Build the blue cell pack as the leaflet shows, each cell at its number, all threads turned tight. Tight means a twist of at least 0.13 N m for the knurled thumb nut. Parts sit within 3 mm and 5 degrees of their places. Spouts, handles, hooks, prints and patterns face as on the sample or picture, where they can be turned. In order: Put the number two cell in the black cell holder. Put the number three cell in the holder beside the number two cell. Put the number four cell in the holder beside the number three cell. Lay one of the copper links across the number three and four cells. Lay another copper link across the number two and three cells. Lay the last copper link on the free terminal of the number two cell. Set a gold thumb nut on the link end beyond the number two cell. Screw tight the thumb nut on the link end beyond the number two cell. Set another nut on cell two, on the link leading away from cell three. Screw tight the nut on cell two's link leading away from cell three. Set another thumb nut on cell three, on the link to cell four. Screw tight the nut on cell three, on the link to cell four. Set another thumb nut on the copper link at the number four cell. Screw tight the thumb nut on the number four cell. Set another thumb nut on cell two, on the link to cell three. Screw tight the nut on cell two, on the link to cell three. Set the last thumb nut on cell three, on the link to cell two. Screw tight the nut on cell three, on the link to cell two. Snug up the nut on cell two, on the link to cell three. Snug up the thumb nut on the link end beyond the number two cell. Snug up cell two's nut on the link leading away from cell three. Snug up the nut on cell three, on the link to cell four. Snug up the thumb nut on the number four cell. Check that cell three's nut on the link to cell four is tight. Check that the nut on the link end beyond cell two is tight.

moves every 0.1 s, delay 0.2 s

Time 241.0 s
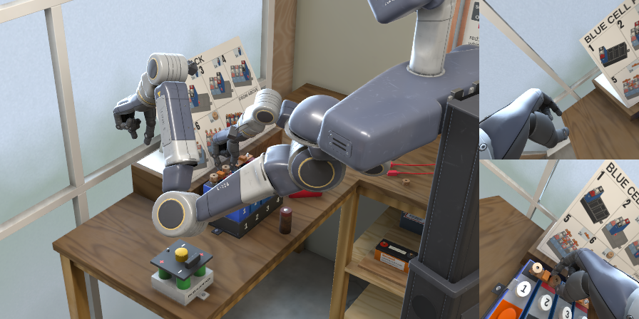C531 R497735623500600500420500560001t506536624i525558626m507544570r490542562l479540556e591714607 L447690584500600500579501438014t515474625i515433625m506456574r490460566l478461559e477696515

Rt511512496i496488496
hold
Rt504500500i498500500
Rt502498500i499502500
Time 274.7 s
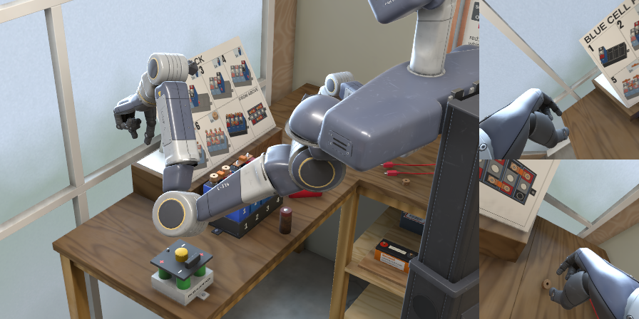C531 R560757712500600499445500584016t515525624i515569625m506544574r490540566l479539559e616711625 L448690584500600500579501438014t515474625i515433625m506456574r490460566l478461559e477696515

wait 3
R501505499
R501511499
R500516499
R500518499
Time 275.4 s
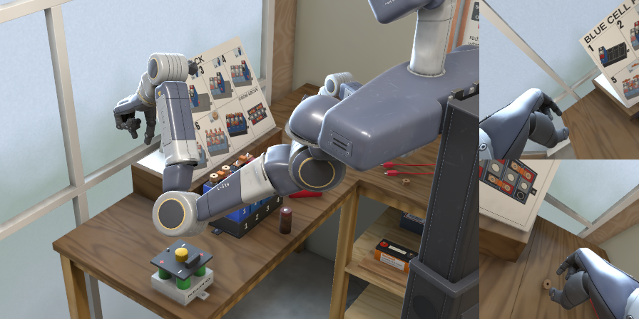C531 R560758712500600500445500584016t515525624i515569625m506544574r490540566l479539559e616711624 L448690584500600500579501438014t515474625i515433625m506456574r490460566l478461559e477696515

R501516499
R501512499
R501508499
R501505499
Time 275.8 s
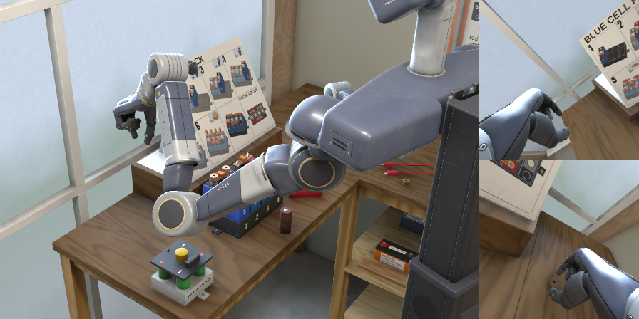C531 R559764712500600499445501584016t515525624i515569625m506544574r490540566l479539559e615711624 L448690584500600500579501438014t515474625i515433625m506456574r490460566l478461559e477696515

R501502499
R500500499
hold
hold
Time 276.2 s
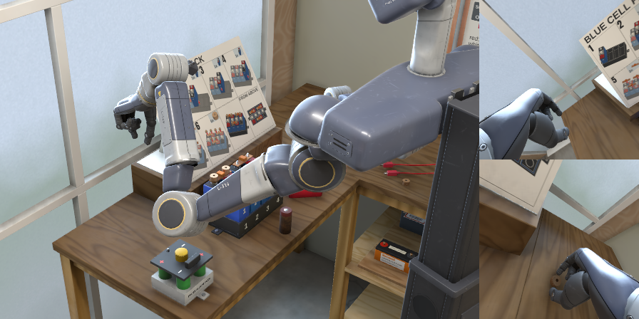C531 R559768712500600500445500584016t515525624i515568625m506544574r490540566l479539559e615712624 L448690584500600500579501438014t515474625i515433625m506456574r490460566l478461559e477696515

Rt500503500i500497500
Rt500504500i500496500
Ri500496500
Rt500503500i500495500
Rt500503500i500495500
Rt500503500i500495500
